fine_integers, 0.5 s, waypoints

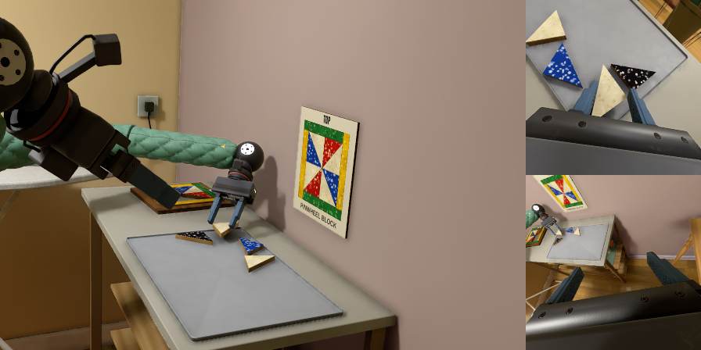R 466 -569 371, 74 32 -60, 31 -94 -12, 110. L 874 140 47, -53 -46 -71, -66 75 0, 52. Base. Camera 310 -1188 540, 44 86 -24, 90 -44 7
46623,-56884,37136,-25852,-3353,-12597,11000,87409,14048,4702,8394,-22300,3452,5175,0,0,0

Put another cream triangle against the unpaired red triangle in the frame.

46552,-56754,37226,-25858,-3368,-12618,11000,87940,20140,7537,12081,-20926,5023,4175,-1,-2,-3
